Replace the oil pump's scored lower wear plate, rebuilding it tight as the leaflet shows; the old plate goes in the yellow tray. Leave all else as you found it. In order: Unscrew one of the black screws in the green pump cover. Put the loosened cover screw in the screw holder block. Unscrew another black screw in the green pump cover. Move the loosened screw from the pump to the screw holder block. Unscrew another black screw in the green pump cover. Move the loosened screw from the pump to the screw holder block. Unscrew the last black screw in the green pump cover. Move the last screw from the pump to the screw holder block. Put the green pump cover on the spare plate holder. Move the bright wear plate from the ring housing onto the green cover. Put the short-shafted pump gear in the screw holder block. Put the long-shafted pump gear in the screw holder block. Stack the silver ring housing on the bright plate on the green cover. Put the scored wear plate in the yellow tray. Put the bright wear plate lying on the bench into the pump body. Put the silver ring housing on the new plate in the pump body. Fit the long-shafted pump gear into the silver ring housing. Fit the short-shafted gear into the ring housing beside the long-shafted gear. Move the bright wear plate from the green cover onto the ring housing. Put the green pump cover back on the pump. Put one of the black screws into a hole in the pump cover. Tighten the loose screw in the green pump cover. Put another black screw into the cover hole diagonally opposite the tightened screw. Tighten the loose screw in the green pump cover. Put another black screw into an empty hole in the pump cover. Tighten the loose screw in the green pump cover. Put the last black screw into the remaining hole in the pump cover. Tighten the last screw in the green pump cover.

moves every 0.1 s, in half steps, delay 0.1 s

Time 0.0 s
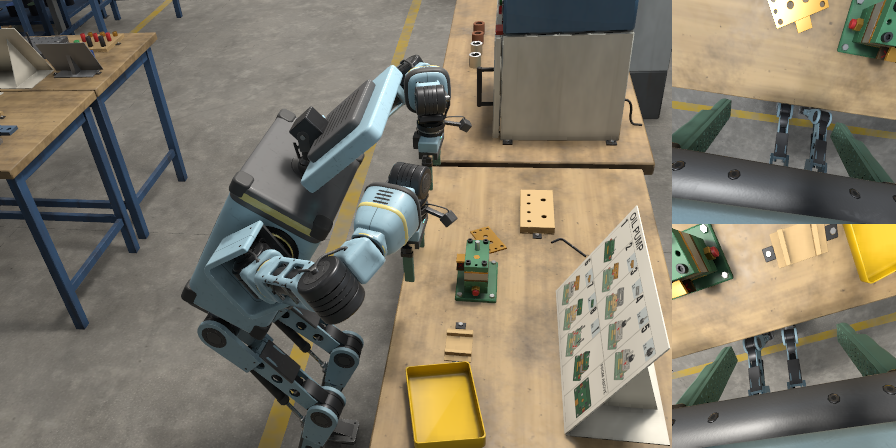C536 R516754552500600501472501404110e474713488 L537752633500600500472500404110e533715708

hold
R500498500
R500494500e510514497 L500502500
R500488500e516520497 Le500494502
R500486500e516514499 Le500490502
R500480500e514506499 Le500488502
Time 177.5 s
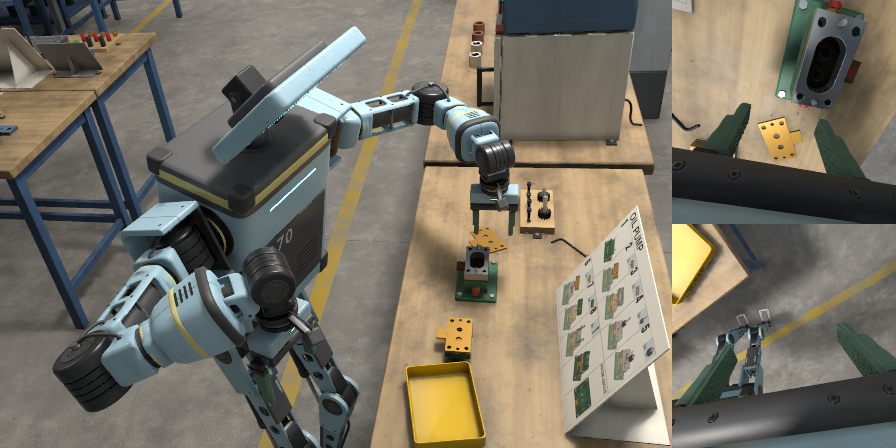C536 R456724451500600501447501415110e385695435 L567773594501600501402501521071e540716665

L457518459e514506471
L477524477
L490518493
L498504498
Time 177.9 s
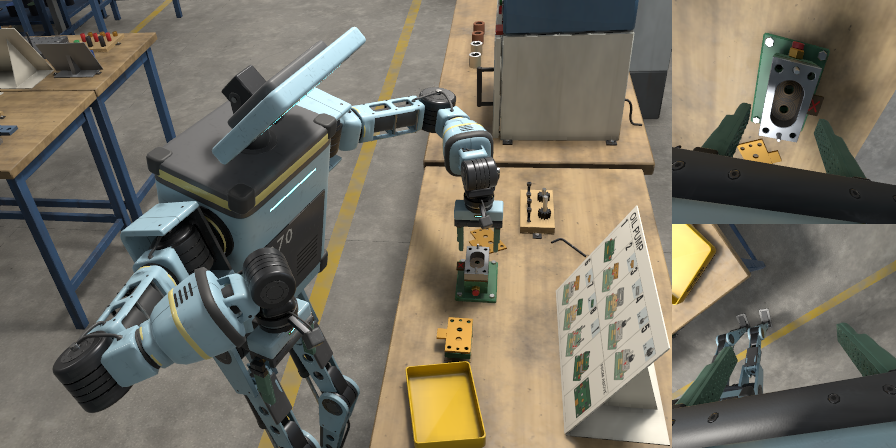C536 R456725450500600501447501415110e385696434 L557777584500600501402500521071e543718659

hold
hold
L500516500
L500530500
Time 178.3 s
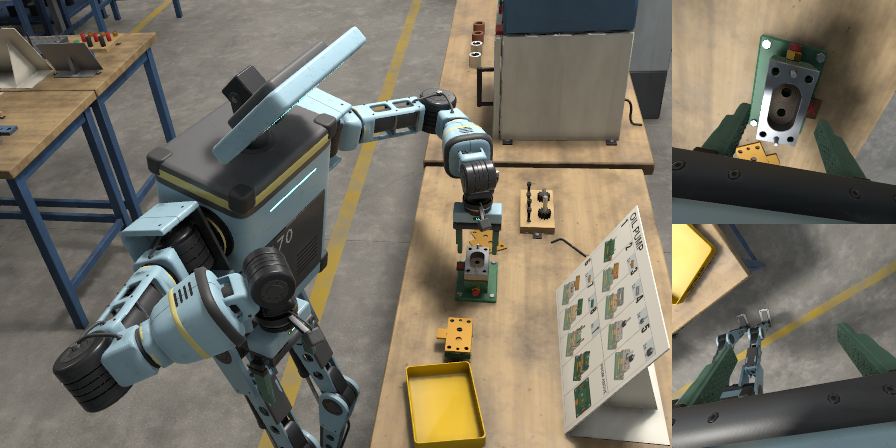C536 R456724451500600501447501415110e385696435 L557777584500600500402500521071e543718659

L500536500
L500536500
L500530500
L500522500
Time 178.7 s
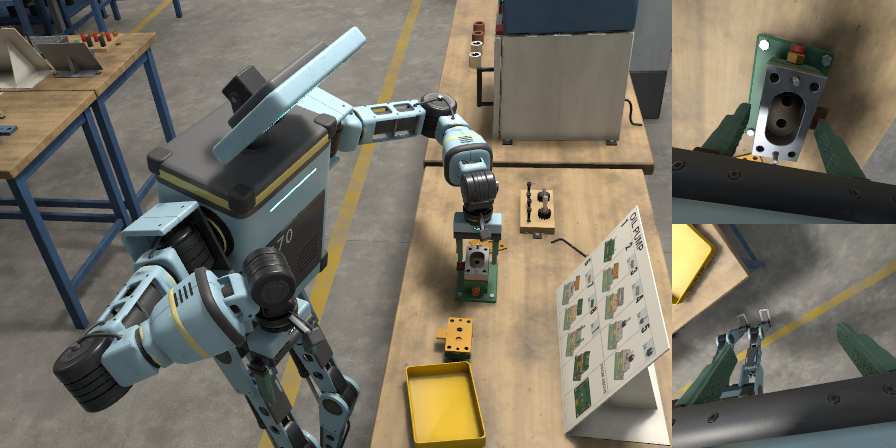C536 R456724451500600501447501415110e385696435 L557785584500600500402500522071e543721658

hold
L500504500
hold
hold
L500500500500500500460
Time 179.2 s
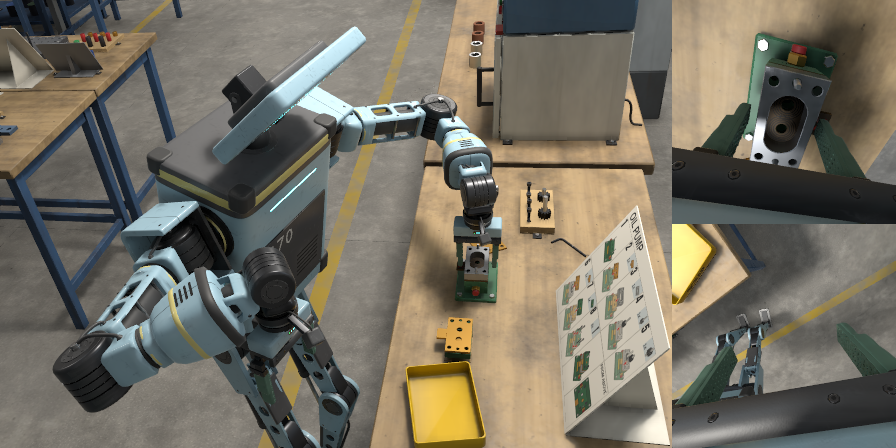C536 R456724451500600501447501415110e385696435 L557787584500600500402500522071e542722658

L500500500500500500460
L500500500500500500460
L500500500500500500490
L500500500500500500490
L500500500500500500490
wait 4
L500482500
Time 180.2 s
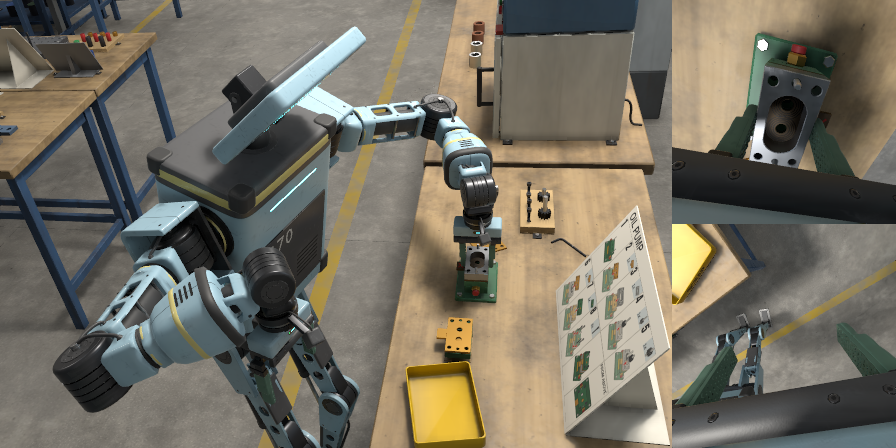C536 R456724451500600501447501415110e385696435 L557787584500600500402500522056e542722658

L500462500
L502446500
L498442494
L488448467
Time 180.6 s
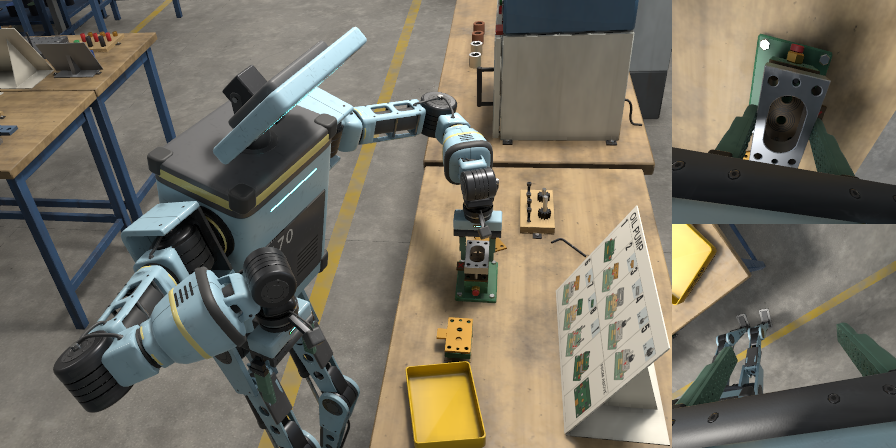C536 R456724451500600501447501415110e385696434 L557779584500600500402500521056e543719658

L476460437
L467480412e529504418
L462494400e528508404
L460508398e520516399
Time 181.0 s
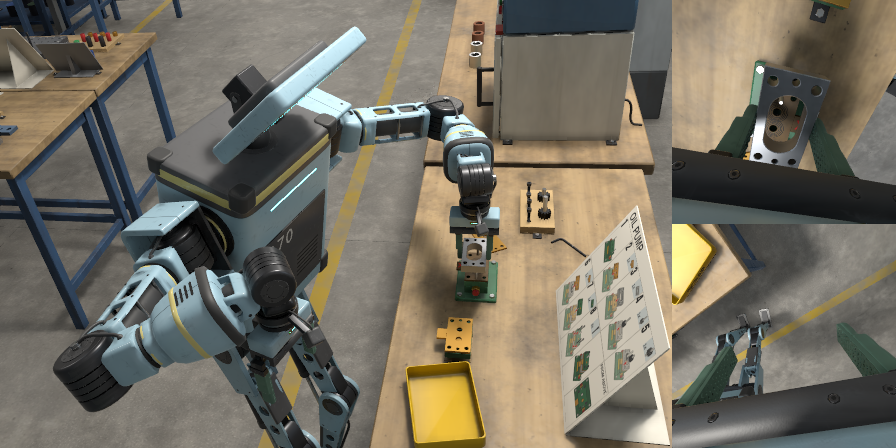C536 R456724451500600501447501415110e385696434 L553773571500600500402500521056e547719648

L460518400e512520399
L462530402e504522400
L464540406e496526404
L467542414e491526412
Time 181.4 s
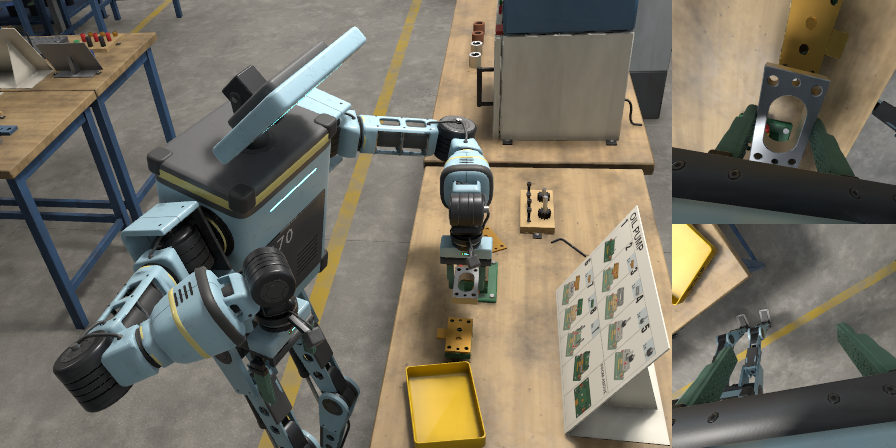C536 R456724451500600501447501415110e385696434 L545778549500600500402500521056e550724625

L471544426e485526425
L479542451e487524449
L490534473e490518473
L495530490e493514488
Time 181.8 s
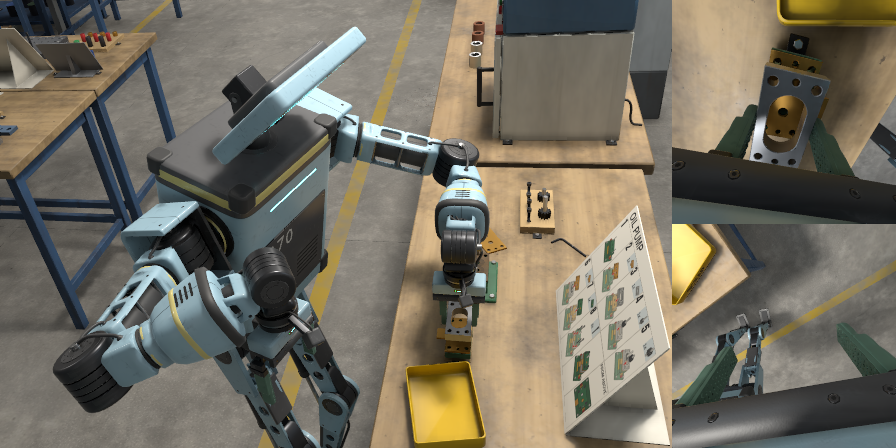C536 R456724450500600501447501415110e385696434 L539788533500600500402500521056e548729609

L500522498
hold
L500502500
hold
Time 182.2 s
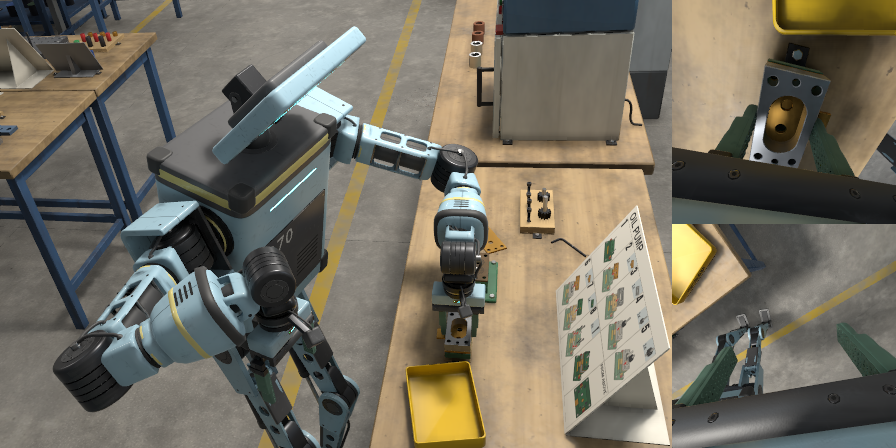C536 R456724451500600501447501415110e385695435 L538792532500600500402500521056e547731608

hold
L500502500500500500537
L500496500
L500478500
L500456506
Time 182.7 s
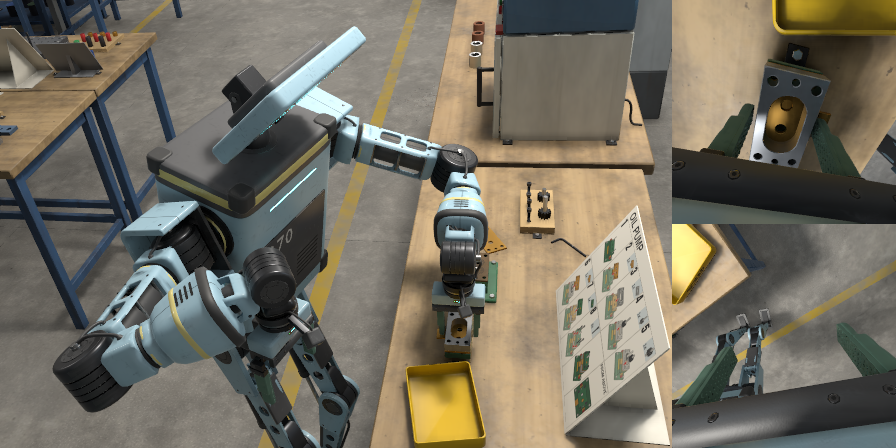C536 R456725451500600501447501415110e385696435 L538792532500600499402500522071e547731608

L510444529
L520444559
L527454581
L530466594
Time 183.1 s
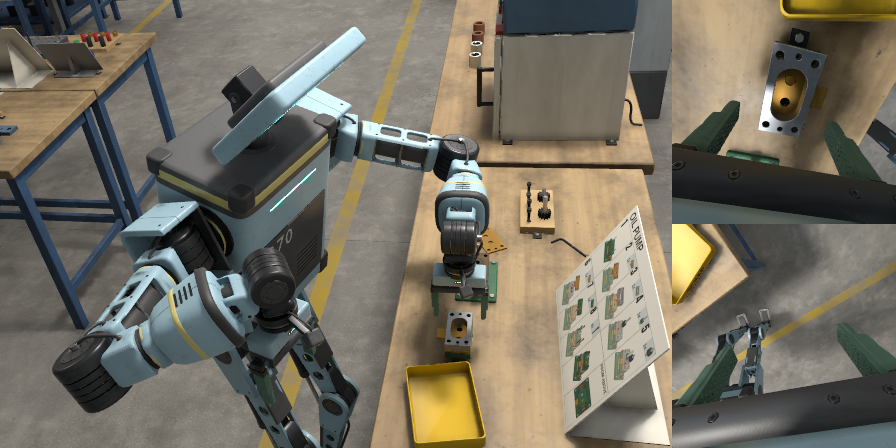C536 R456724450500600501447501415110e385696435 L540781538500600499402500521093e549726615

L532474598
L532480600e496474598
L532484600
L532490600
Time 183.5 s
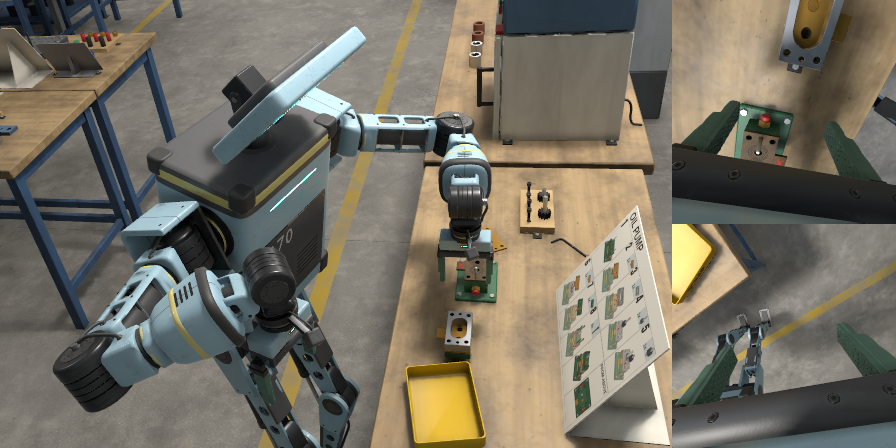C536 R456725451500600501447501415110e385696434 L548775562500600499402500521093e549720642

L532496592
L527504581
L518516557
L510524531
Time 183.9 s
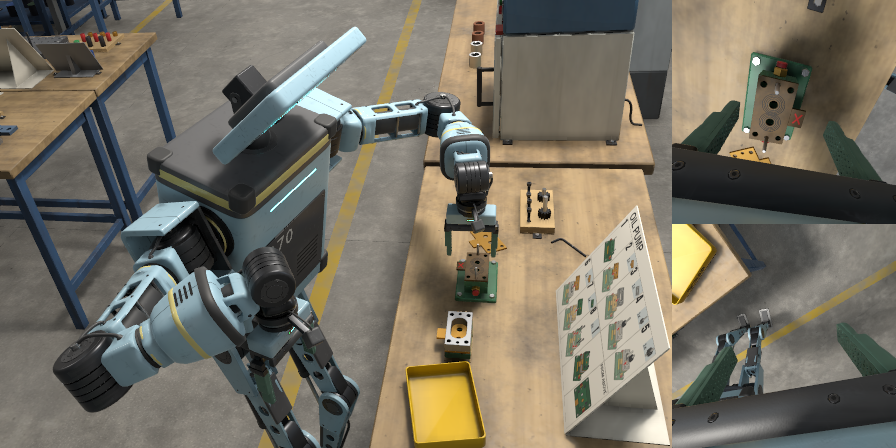C536 R456724451500600501447501415110e385696434 L553774580500600499402500522093e544718656

L505516514
hold
hold
hold
L502518498
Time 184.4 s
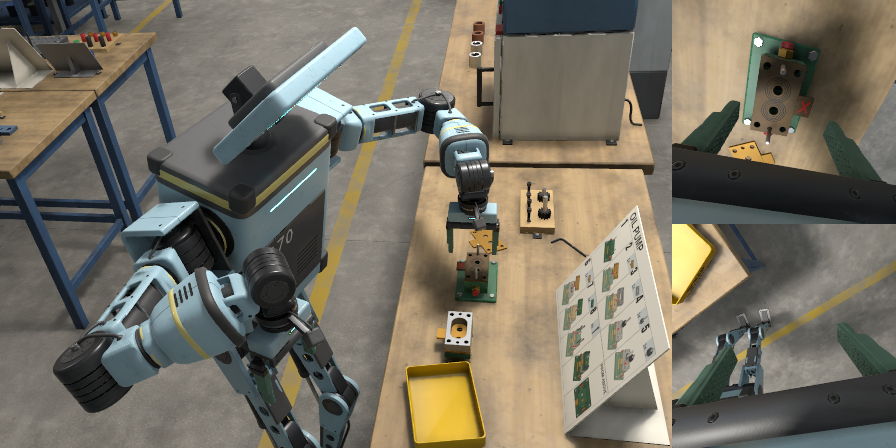C536 R456724451500600501447501415110e385696434 L554777584500600500402500522093e542719660

L502536498502500500500
L500544500
L500544500
L500536500
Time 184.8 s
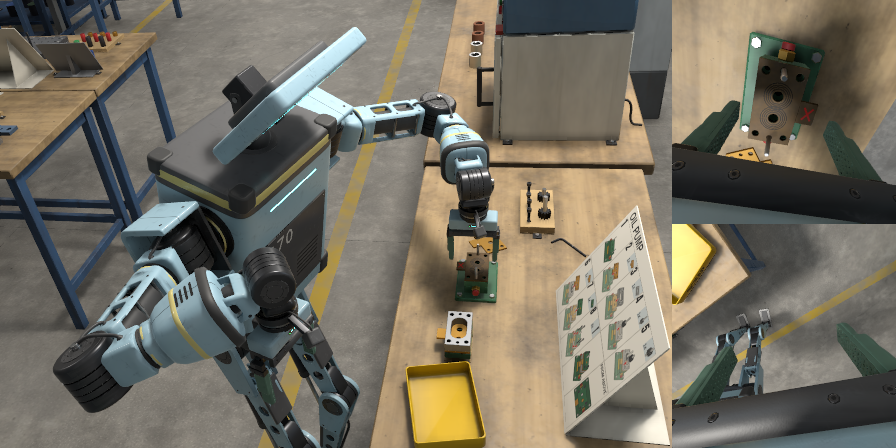C536 R456724451500600501447501415110e385696434 L555783584500600501402500522093e542721659

L500526500
L500512500
hold
hold
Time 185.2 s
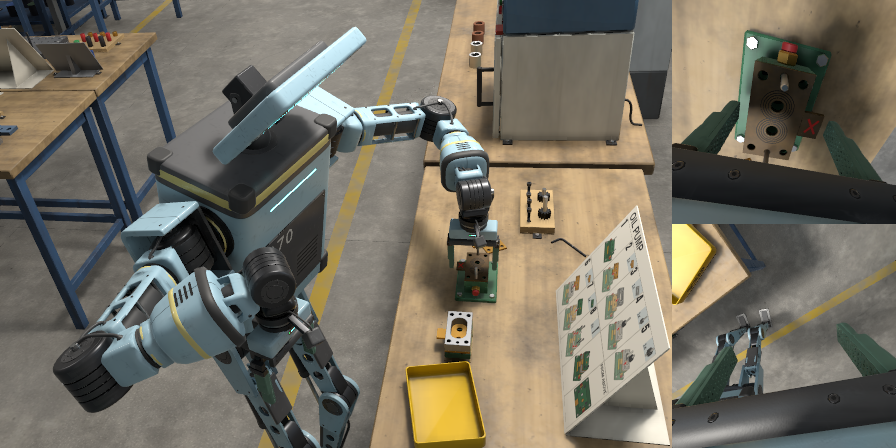C536 R456724451500600501447501415110e385696434 L555789584500600501402500522093e542723659

hold
L500500500500500500460
L500500500500500500460
L500500500500500500460
L500500500500500500460
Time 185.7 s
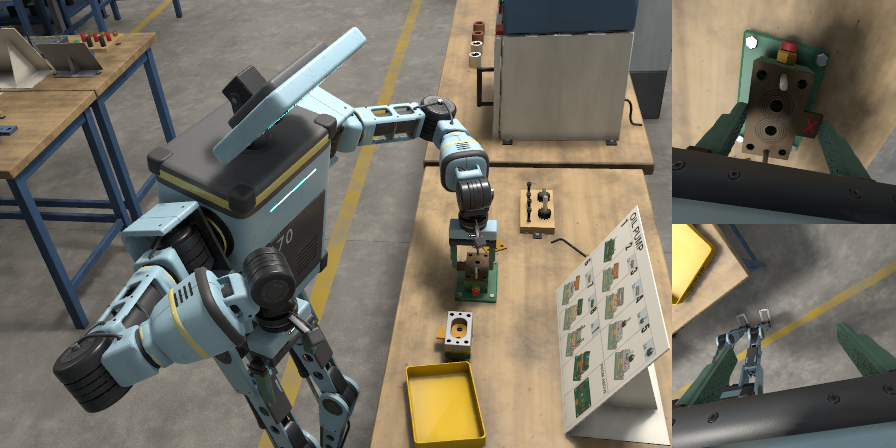C536 R456724451500600501447501415110e385696434 L555789584500600501402500522078e542723659

L500500500500500500490
L500500500500500500490
L500500500500500500490
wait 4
L500482500
L500464500e502480502
L500454498
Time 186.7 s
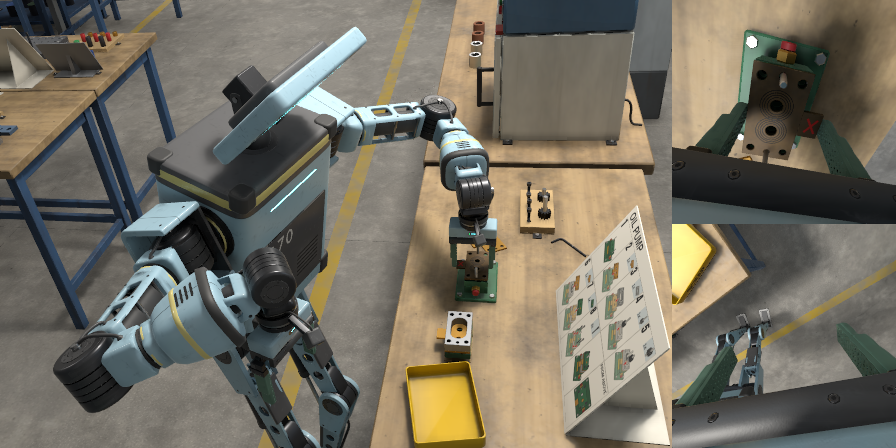C536 R456724451500600501447501415110e385696434 L555787584500600501402500522078e542723659

L500452496
L495448484500502500500
L488448463500508500500
L476466433500520500500
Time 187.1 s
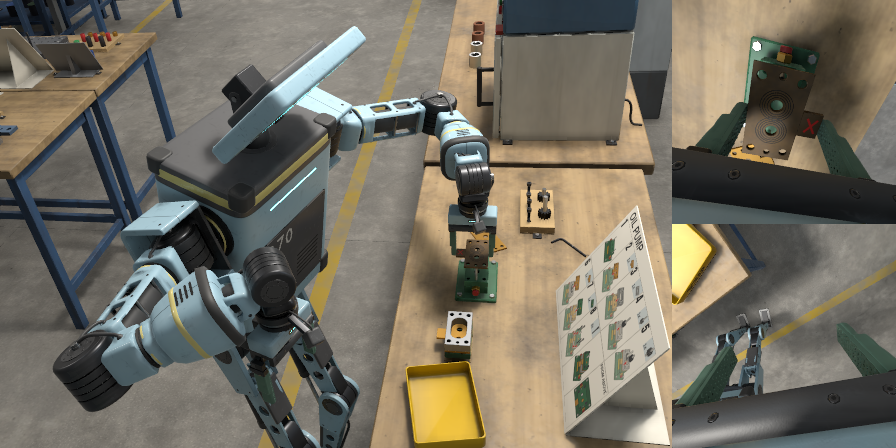C536 R456724451500600501447501415110e385695435 L554776582500600501403500523078e543719658

L468490410500532500500
L464500398500542500500
L464502398500546500500e522506396
L464506398498548500500e514504397
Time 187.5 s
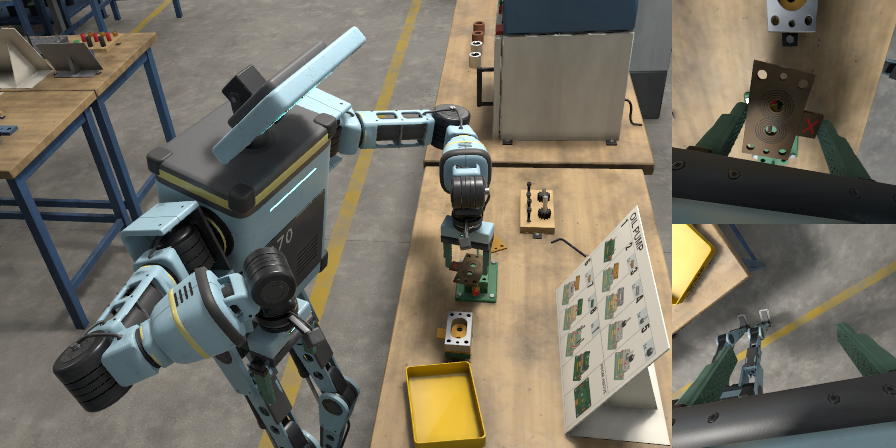C536 R456724450500600501447501415110e385695434 L546774559500600501414499551078e550721635

L466508398498548500500e506506397
L464510400498546498500e498508398
L464510400498546498500e492506398
L464512400498546500500e486506399
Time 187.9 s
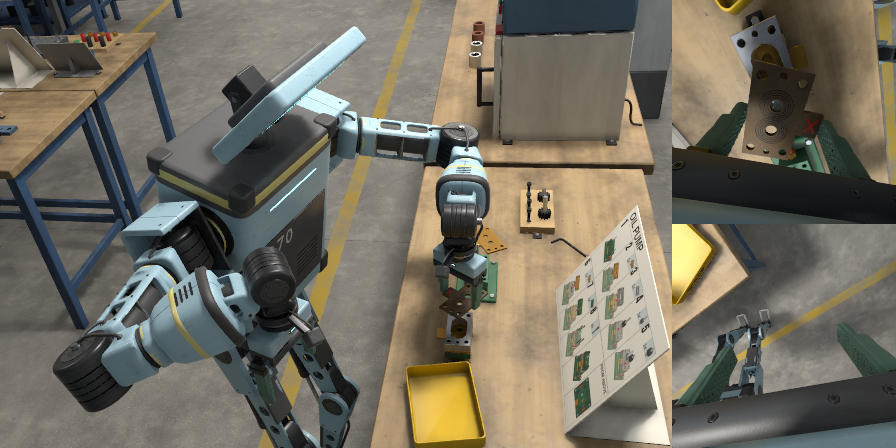C536 R456724451500600501447501415110e385695435 L539776539500600501434500576078e550722618

L466512400498546500500e478504399
L466512400498548500500e470502400
L464512400498548500500e462500400
L464514400498546500500e456500403
